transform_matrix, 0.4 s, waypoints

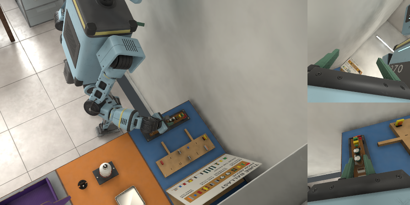R 253 -496 848, 79 12 -60, 16 -99 0, 27. L 253 93 1030, 45 -75 49, -83 -14 54, 110. Base. Camera -294 -1039 2464, 28 37 -88, 92 -38 13
right matrix: 0.595 0.155 0.789 0.253 0.096 -0.988 0.122 -0.496 0.798 0.003 -0.603 0.848; gripper: 0.027
left matrix: 0.336 -0.827 0.450 0.253 0.647 -0.144 -0.748 0.093 0.684 0.543 0.487 1.030; gripper: 0.110
base: 0.000 0.000 0.000

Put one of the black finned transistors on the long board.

right matrix: 0.596 0.154 0.788 0.253 0.096 -0.988 0.121 -0.498 0.797 0.003 -0.603 0.870
left matrix: 0.336 -0.828 0.450 0.253 0.648 -0.144 -0.748 0.093 0.684 0.543 0.488 1.030
